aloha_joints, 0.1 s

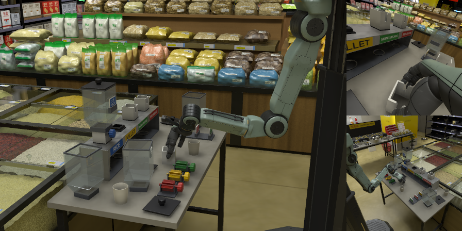R joints 10 11 95 -39 -92 99, 575 -225 772, 32 -11 -94, -32 -95 0, 61, tips 20 16 149, 31 97 150, 8 95 150, -14 48 80. Torso joints 603. Base. Camera 1031 1436 1512, -26 -91 -32, -96 28 -1
[0.176, 0.185, 1.660, -0.687, -1.605, 1.728, 0.53, 0.020, 0.016, 0.149, 0.031, 0.097, 0.150, 0.008, 0.095, 0.150, -0.014, 0.048, 0.080, 0.603, 0.000, 0.000, 0.000]

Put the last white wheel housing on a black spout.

[0.177, 0.185, 1.661, -0.686, -1.605, 1.727, 0.46, 0.019, 0.020, 0.149, 0.031, 0.093, 0.150, 0.008, 0.090, 0.150, -0.014, 0.048, 0.080, 0.604, 0.000, 0.000, 0.000]
